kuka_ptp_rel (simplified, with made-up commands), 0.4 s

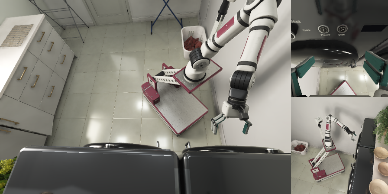R joints 122 -27 75 121 53 31 143, 603 -267 1308, 51 -44 -74, -64 -77 1, 120. Torso joints 529. Camera 531 -583 1984, -42 16 -90, 57 81 -12

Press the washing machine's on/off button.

PTP_REL {A1 -1.34, A2 0.39, A3 5.72, A4 -1.45, A5 -1.88, A6 -4.36, A7 5.27}
